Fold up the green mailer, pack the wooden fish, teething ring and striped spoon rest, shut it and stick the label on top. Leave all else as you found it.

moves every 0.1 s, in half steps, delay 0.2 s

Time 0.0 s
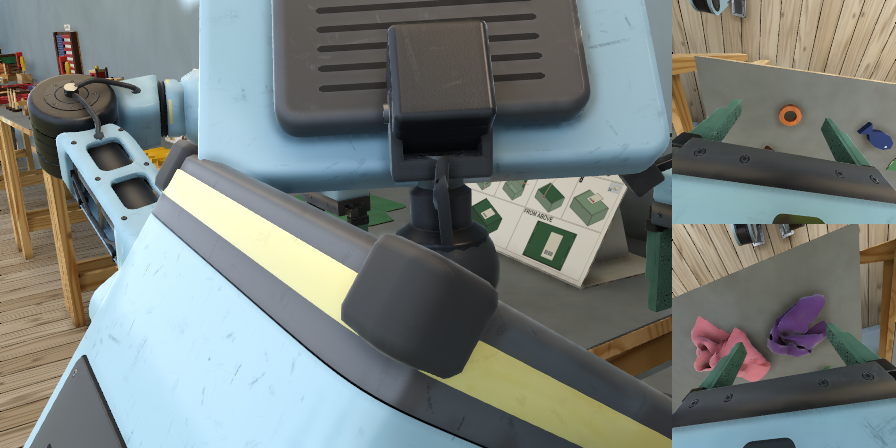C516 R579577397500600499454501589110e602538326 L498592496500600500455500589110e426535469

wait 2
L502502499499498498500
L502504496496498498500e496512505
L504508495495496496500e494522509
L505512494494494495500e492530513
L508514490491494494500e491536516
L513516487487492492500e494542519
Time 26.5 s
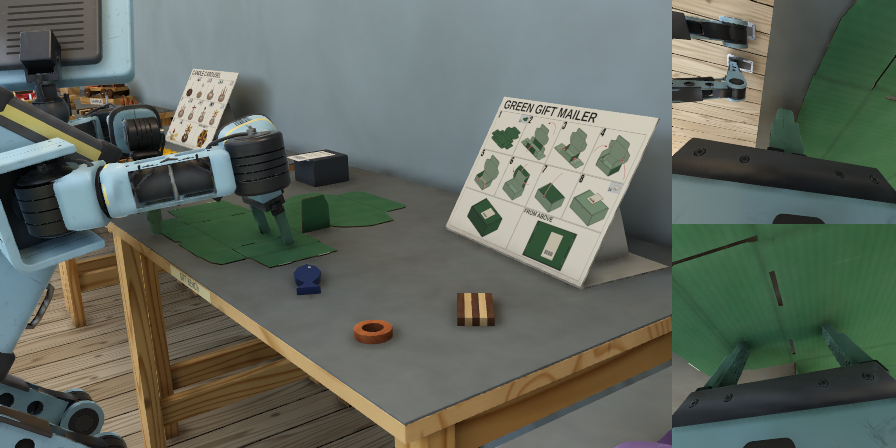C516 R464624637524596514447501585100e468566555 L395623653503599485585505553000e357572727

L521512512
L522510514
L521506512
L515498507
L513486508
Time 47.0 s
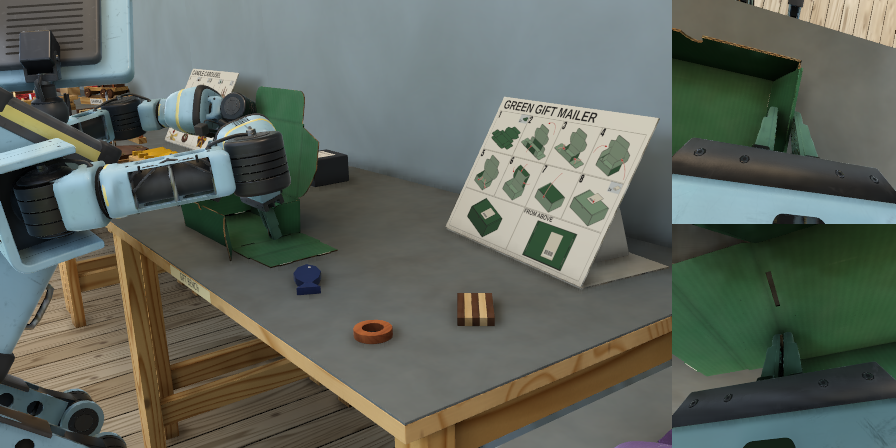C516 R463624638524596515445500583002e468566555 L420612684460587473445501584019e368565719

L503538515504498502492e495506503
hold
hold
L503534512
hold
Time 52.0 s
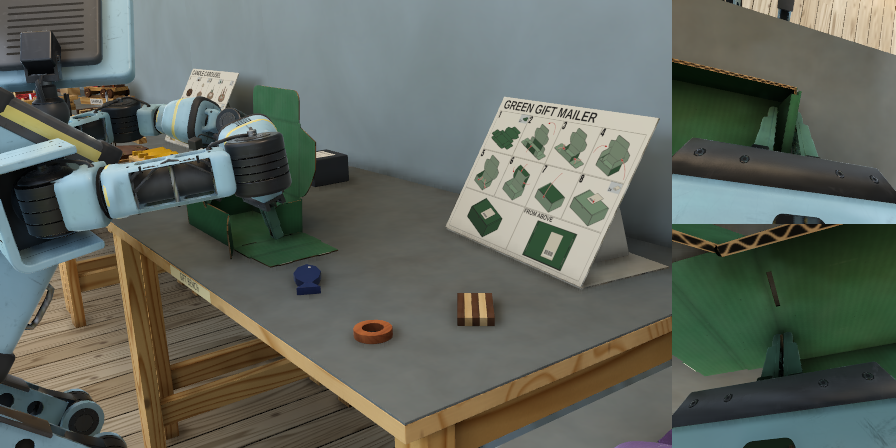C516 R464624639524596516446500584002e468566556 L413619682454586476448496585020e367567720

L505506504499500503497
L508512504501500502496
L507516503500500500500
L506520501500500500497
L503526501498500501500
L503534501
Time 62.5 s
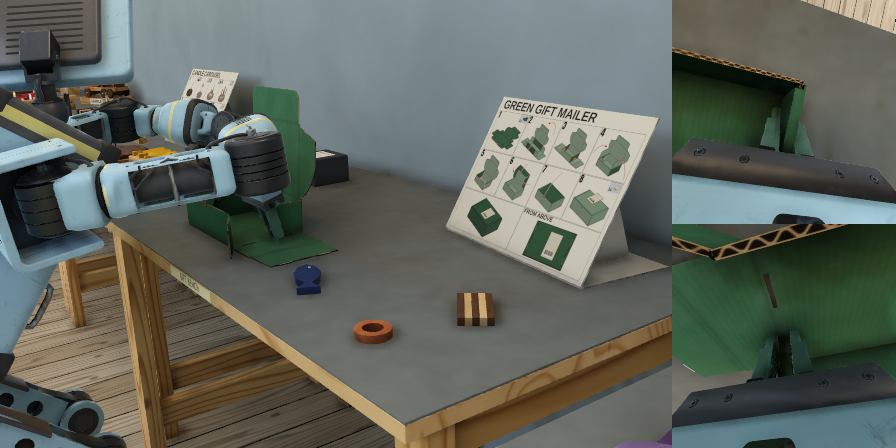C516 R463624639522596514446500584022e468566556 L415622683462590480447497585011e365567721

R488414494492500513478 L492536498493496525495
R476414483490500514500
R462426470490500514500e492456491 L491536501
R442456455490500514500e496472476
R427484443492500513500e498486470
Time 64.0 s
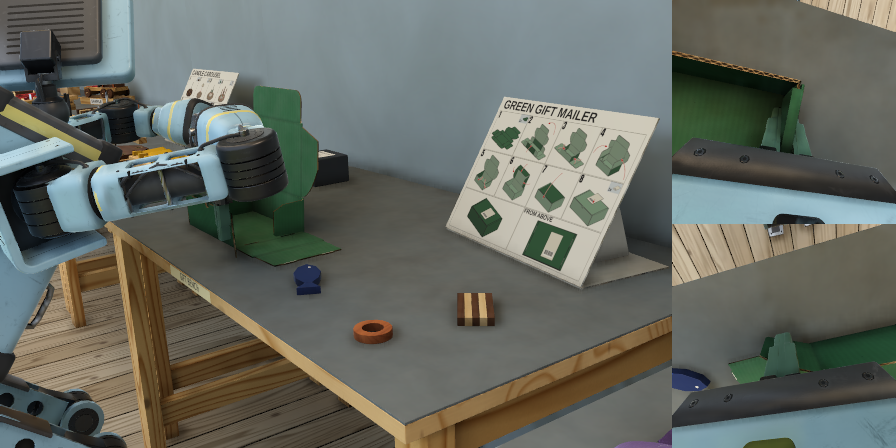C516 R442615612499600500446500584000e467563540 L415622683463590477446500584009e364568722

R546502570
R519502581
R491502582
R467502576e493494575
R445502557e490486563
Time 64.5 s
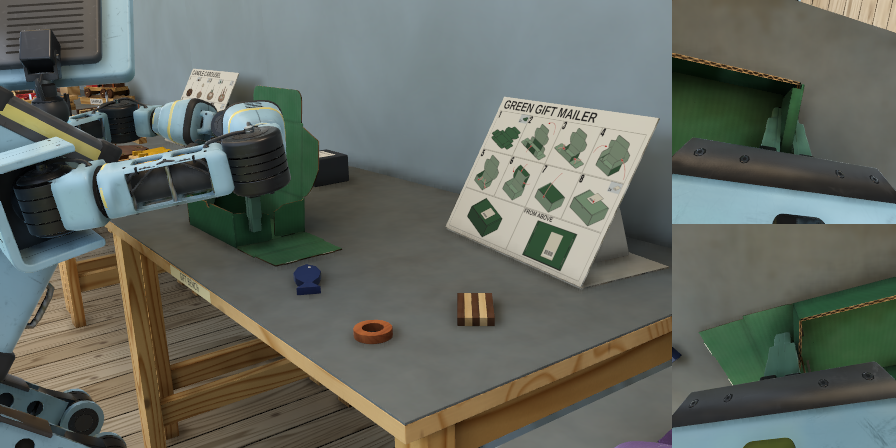C516 R454616627499600500446500584000e468564550 L415622683463590477446500584009e364567722

R433502534
R443502515
R463504503
R491490501
R511476502
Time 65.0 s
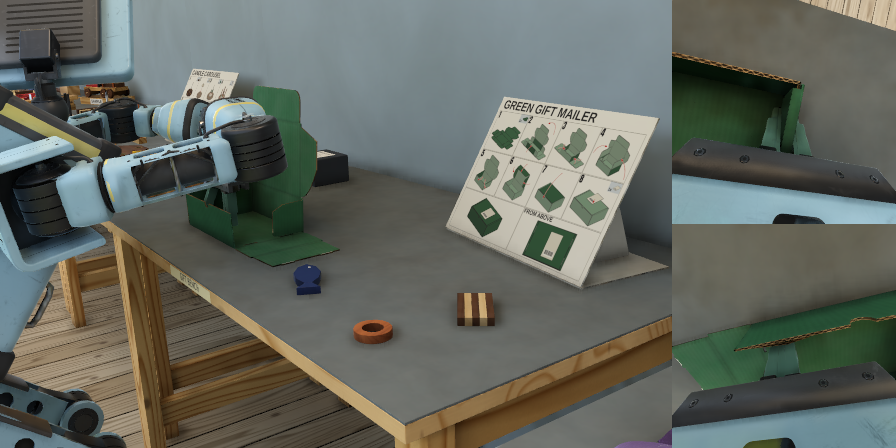C516 R440616638500600500447500585000e466562565 L415622683463590478447499585009e364567722

R533450499
R550434492
R562440470
R570458447
R576480431e507498418
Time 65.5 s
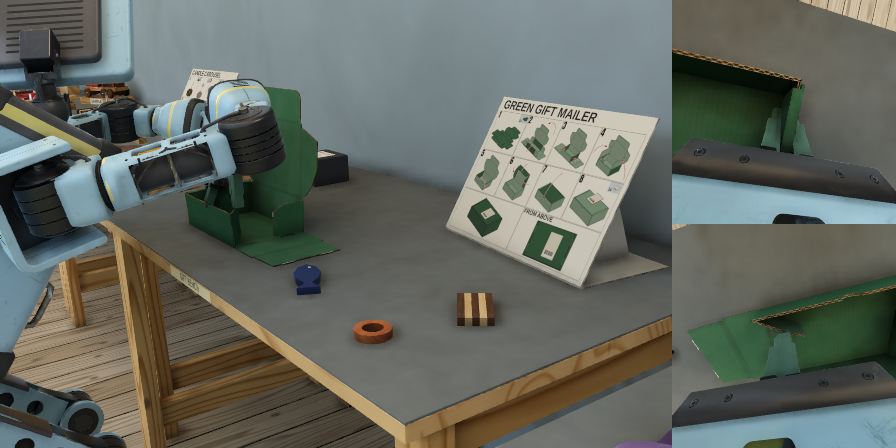C516 R446604636500600500446500584000e465558563 L415622683463590477446500584009e364567722

R575498422500500500500e505508412
R571516420e502518411
R569528424e498520419
R564548427 L490524500
R558560433
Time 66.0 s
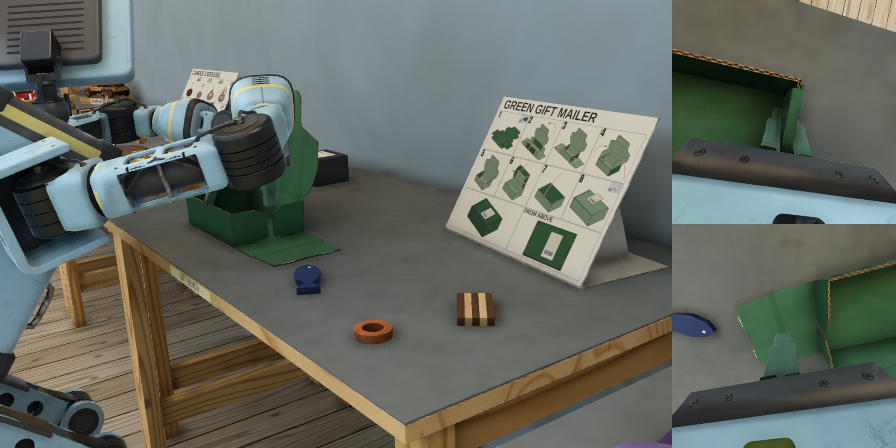C516 R465602615499600501446499584000e466558542 L415622683463590477446500584009e364568722

R555568438
R546564447
R533550460
R523532477
R513516491
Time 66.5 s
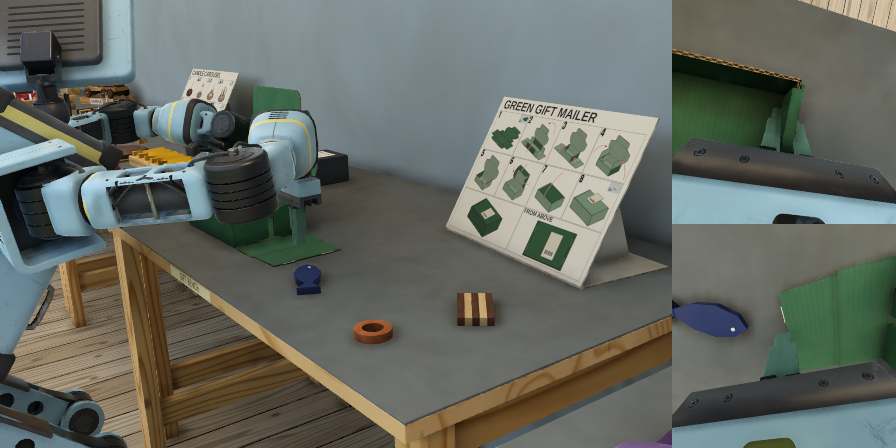C516 R478617598499600500446499584000e464567524 L415622683463590477446500584009e364568722

R504506499
hold
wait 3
R503502505
hold
R503504505
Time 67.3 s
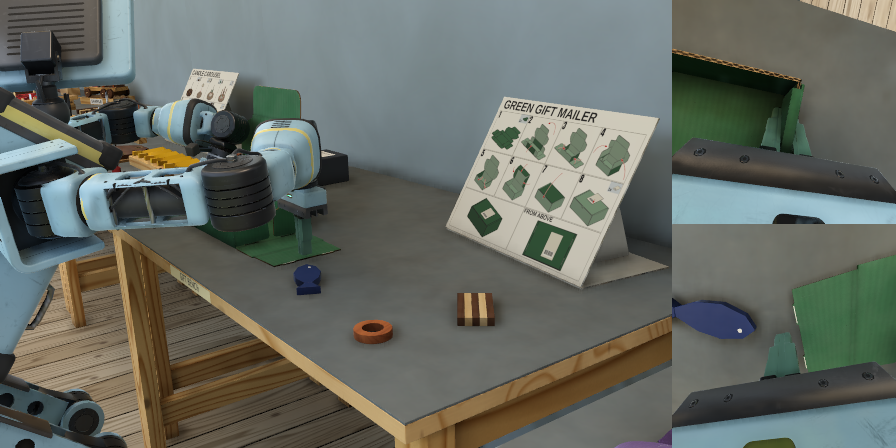C516 R480620596499600500446500584000e464569521 L415622683463590477446500584009e364568722

hold
hold
hold
R502514506
R502526511
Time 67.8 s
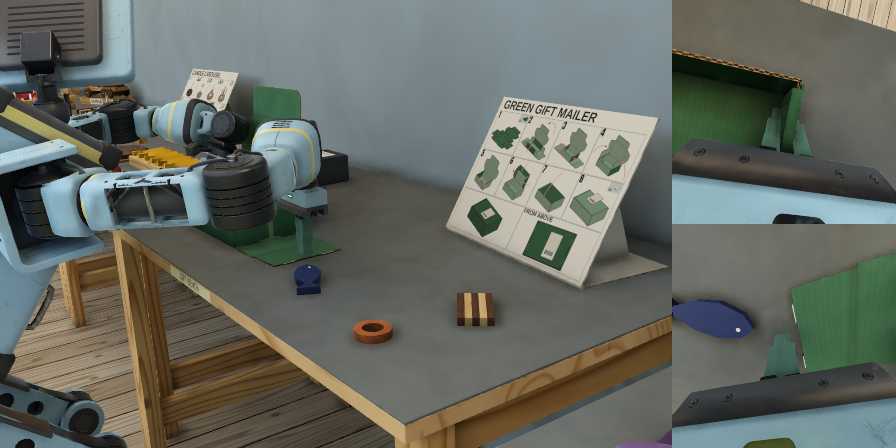C516 R481620596499600500446500584000e464569522 L415622683463590477446500584009e364568722

R502530511499498498500
R501528512e502500506
R497518517e503498512
R493508522
R494496519
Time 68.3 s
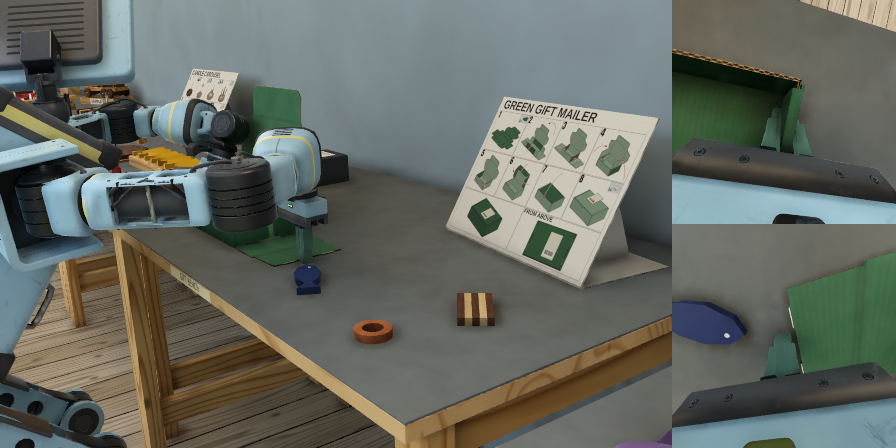C516 R480625598500600500446501584000e464571523 L415622683463590477446500584009e364568722

R495480513
R495466513
R491460518
R486460526
R484460533
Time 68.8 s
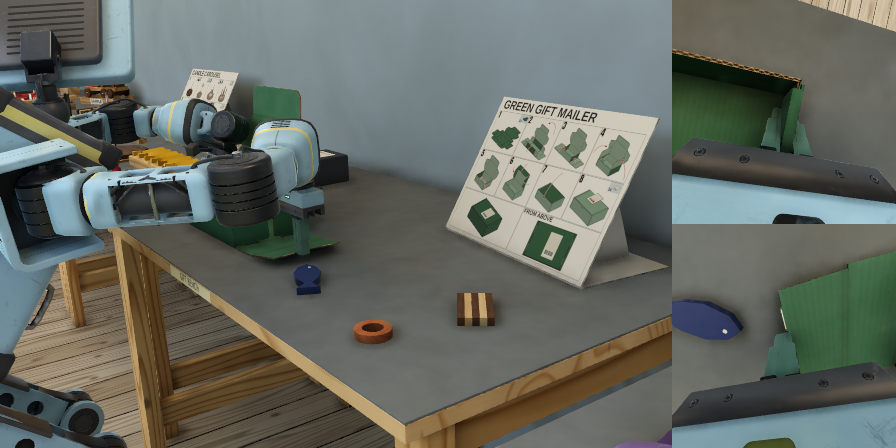C516 R479620600501600499446501584000e465569525 L415622683463590477446500584009e364568722

R478468539
R476476546
R472492551
R469510553e506496537
R470526552506500505500e505504528
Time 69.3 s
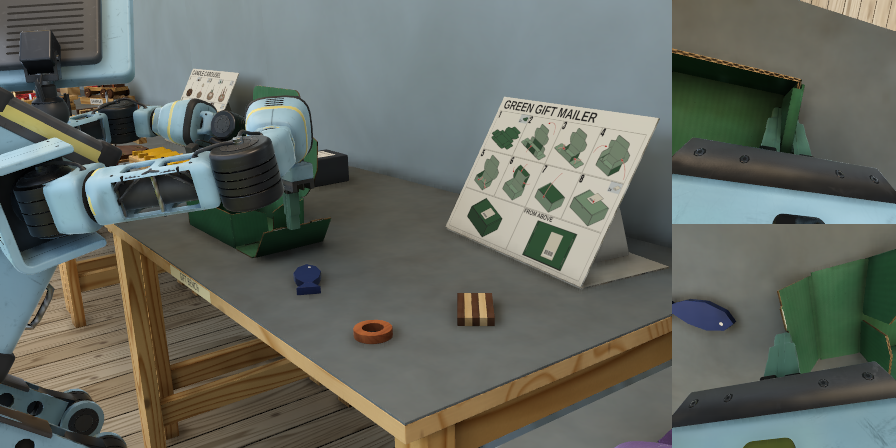C516 R474609607501600499446502584000e466564531 L415622683463590477446500584009e364568722

R476520543512500506500e503508515
R484522530513500508500
R490528521511500509500
R502532503511500509500
R512536489513500508500
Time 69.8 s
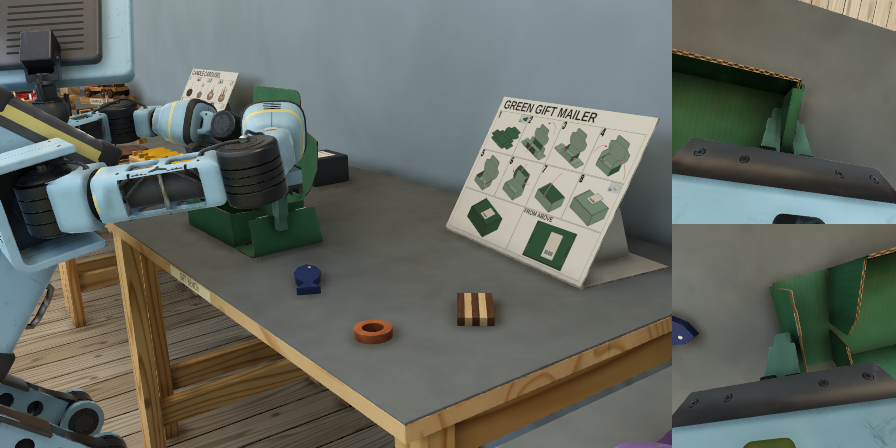C516 R468614618496600506446493584000e467565538 L415622683463590477446500584009e364568722

R519540478513500508500
R519542478510500508500
R513536487506500505500
R506524498
R498512508
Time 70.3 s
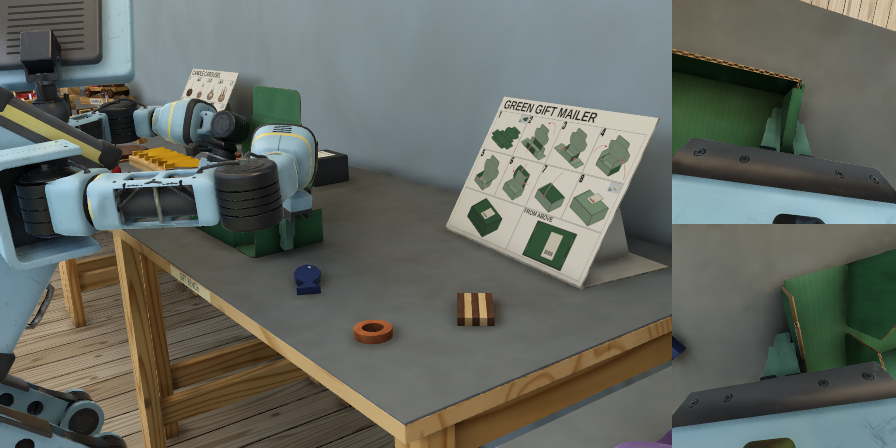C516 R470623614489598517447480582000e466572529 L415622683464590477446500584009e364568722

R496508515
R494508516
hold
hold
hold
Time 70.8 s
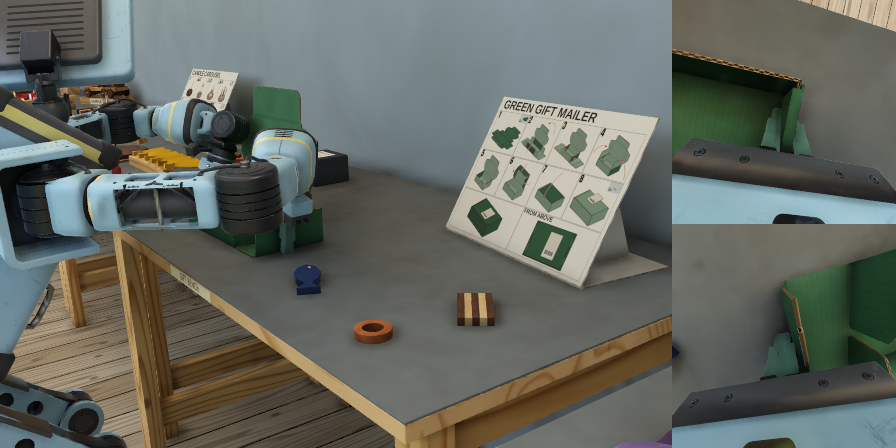C516 R470625614489598517447480582000e466574529 L415622683464590477446500584009e364568722

R497490509508500504500
R495472513516500509500
R492460517521500512500
R489462522523500516500
R486472526522500514500
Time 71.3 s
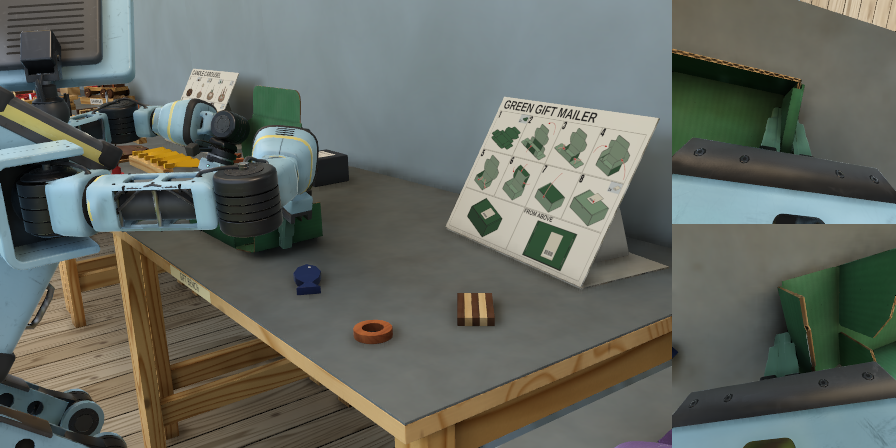C516 R469621615485596523448473581000e466574528 L415622683463590477446500584009e364568722

R486482529520500511510e498500494
R482482534518500512509
R477480540518498512518
R478488539515498511500
R481496532515498511513
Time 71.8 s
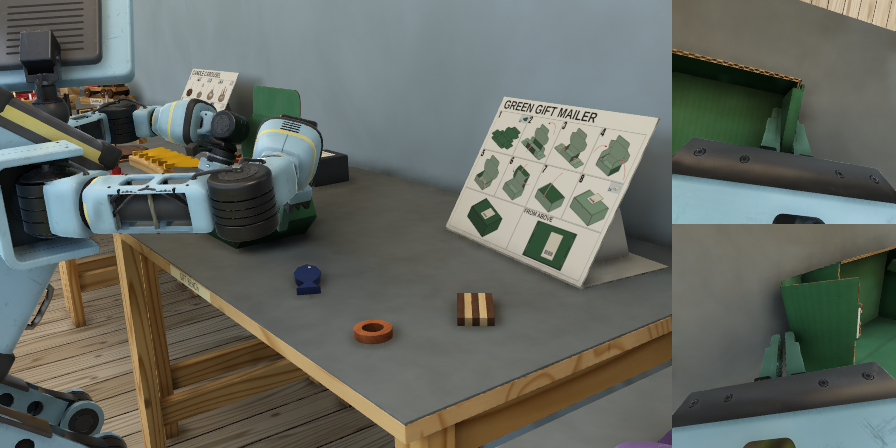C516 R466612620475588540452453574008e465573524 L415622683463590477446499584009e364568722

R483492531512500511500
R481484535510500508505
R473478545
R469480550501500502505
R475492544492500496500
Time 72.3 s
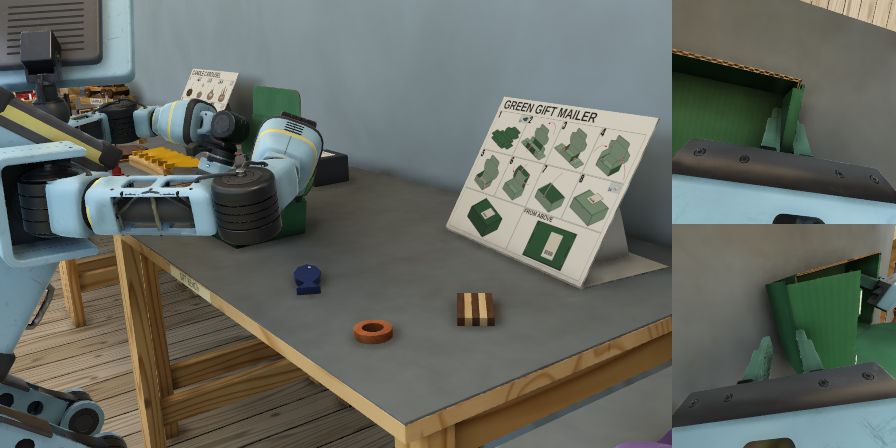C516 R461607629468580550456440567033e465575526 L415622683463590477446499584009e364568722

R483506531482500491500e508472550
R490514517469500487500e506462559
R492518503457498486495
R495520496446496489500
R495522493439494493494
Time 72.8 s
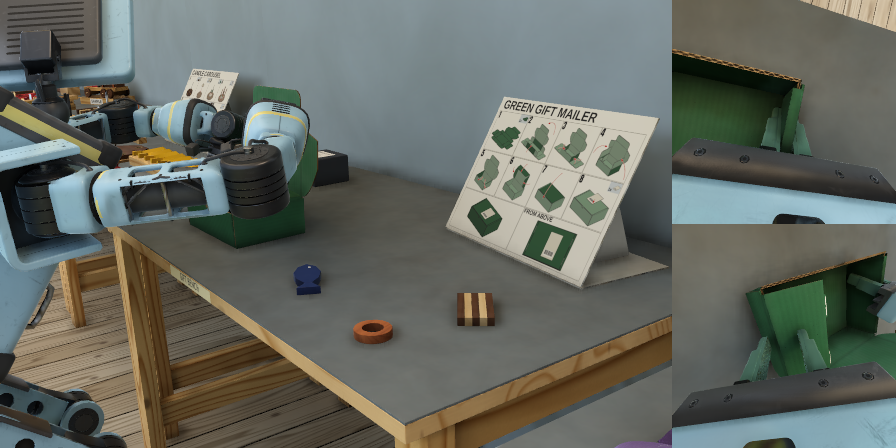C516 R455606636474590536452456576037e468570539 L415622683464590477446500584009e364568722

R499526496439492503500
R502532496441490514494
R505536497454492524500
R507538495469496529490e488516557
R514532493481500522485
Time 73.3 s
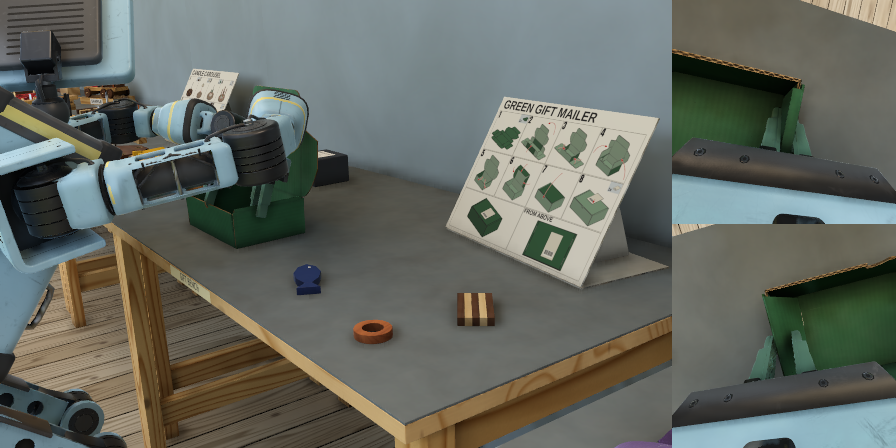C516 R454611635471594484446498584022e466563565 L415622683464590477446500584009e364568722

R518532495489500512500
R516530499
Re501502497
hold
R512522499502502499497
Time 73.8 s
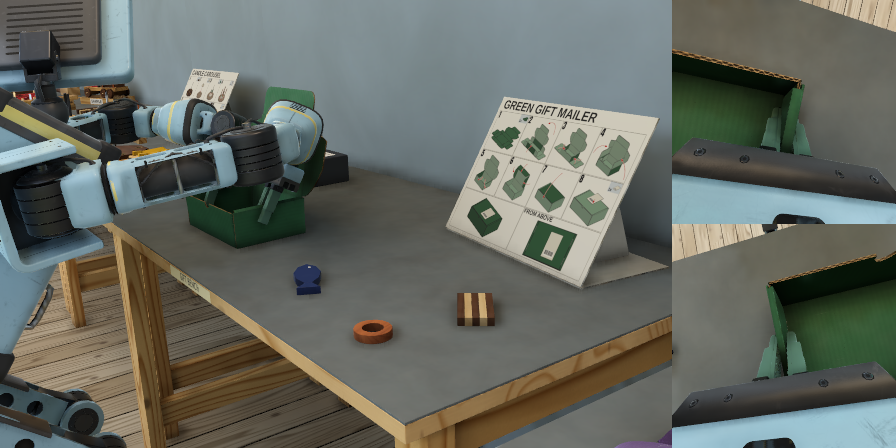C516 R456614634458586472445500584009e464566574 L415622683464590477445500584009e364568722

hold
hold
hold
R510520500
hold
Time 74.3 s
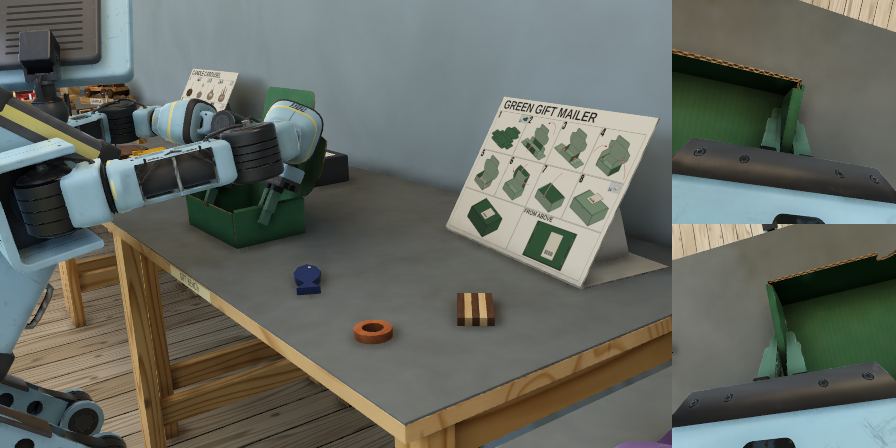C516 R456614634458586472445500583008e463565574 L415622683464590477445500584009e364568722

hold
R510530500
R510542500
R510554500500502500500
R509558499
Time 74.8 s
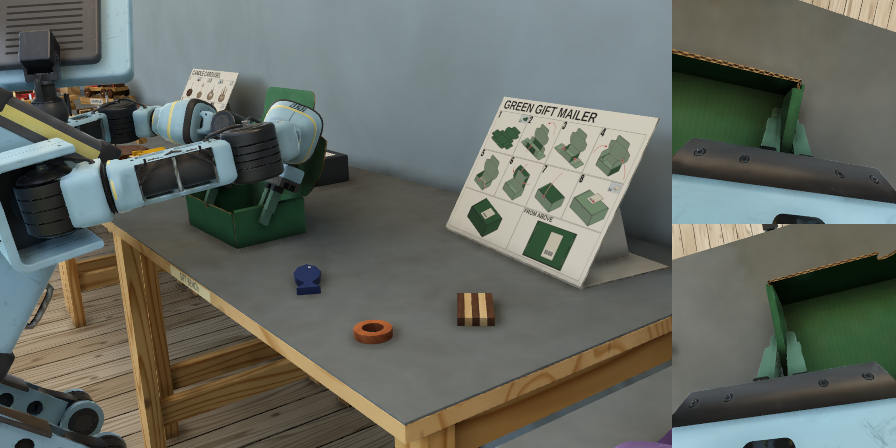C516 R456615634459587472445500583009e464565574 L415622683464590477445500584009e364568722

R509558499
R506554498501502502509
R506550498
hold
R501534494492504510500
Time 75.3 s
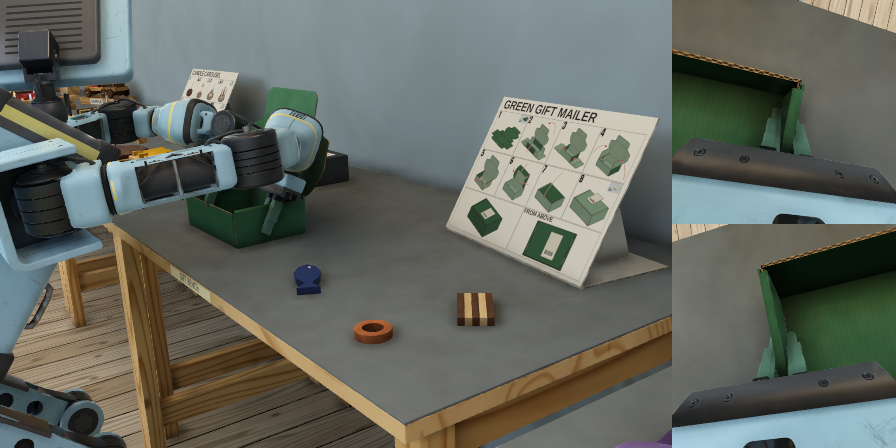C516 R457621635462589474444501583010e464568575 L415622683464590477445500584009e365568722

hold
hold
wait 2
L494512499490500521521
L498502501492500520525
L505496504496500522500
